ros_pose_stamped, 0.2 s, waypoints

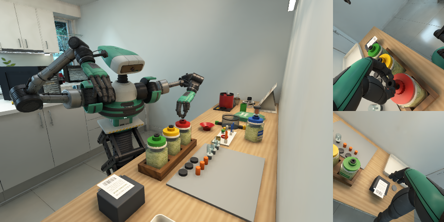R 424 -240 366, 0 -1 -100, 96 27 0, 96, tips 15 -12 123, 21 106 124, 4 106 125, -13 107 122, -28 104 102. L 434 192 208, 1 0 -100, -12 99 0, 18, tips 14 -31 124, 24 -63 125, 5 -64 125, -10 -43 56, -22 -41 51. Base. Camera 1115 -442 491, -77 58 -27, 61 79 -1
right_pose: {position: {x: 0.4237, y: -0.2403, z: 0.3659}, orientation: {x: 0.605, y: 0.796, z: -0.003, w: 0.004}}
right_gripper: {position: 0.0960}
right_thumb: {thumb_x: 0.0150, thumb_y: -0.0121, thumb_z: 0.1231}
right_index: {index_x: 0.0211, index_y: 0.1057, index_z: 0.1242}
right_middle: {middle_x: 0.0040, middle_y: 0.1063, middle_z: 0.1253}
right_ring: {ring_x: -0.0125, ring_y: 0.1067, ring_z: 0.1216}
right_little: {little_x: -0.0281, little_y: 0.1044, little_z: 0.1022}
left_pose: {position: {x: 0.4342, y: 0.1917, z: 0.2076}, orientation: {x: -0.061, y: 0.998, z: 0.001, w: 0.004}}
left_gripper: {position: 0.0178}
left_thumb: {thumb_x: 0.0145, thumb_y: -0.0308, thumb_z: 0.1235}
left_index: {index_x: 0.0239, index_y: -0.0632, index_z: 0.1248}
left_middle: {middle_x: 0.0055, middle_y: -0.0640, middle_z: 0.1246}
left_ring: {ring_x: -0.0105, ring_y: -0.0429, ring_z: 0.0558}
left_little: {little_x: -0.0220, little_y: -0.0410, little_z: 0.0509}
base: {forward: 0.0000, left: 0.0000, turn_left: 0.000}

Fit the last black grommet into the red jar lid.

right_pose: {position: {x: 0.4240, y: -0.2396, z: 0.3662}, orientation: {x: 0.605, y: 0.796, z: -0.003, w: 0.004}}
left_pose: {position: {x: 0.4341, y: 0.1928, z: 0.2045}, orientation: {x: -0.061, y: 0.998, z: 0.001, w: 0.004}}
left_gripper: {position: 0.0038}
left_thumb: {thumb_x: 0.0154, thumb_y: -0.0446, thumb_z: 0.1195}
left_index: {index_x: 0.0227, index_y: -0.0561, index_z: 0.1226}
left_middle: {middle_x: 0.0063, middle_y: -0.0580, middle_z: 0.1222}
left_ring: {ring_x: -0.0107, ring_y: -0.0432, ring_z: 0.0557}
left_little: {little_x: -0.0212, little_y: -0.0402, little_z: 0.0518}
base: {forward: -0.0003, left: 0.0003, turn_left: 0.001}
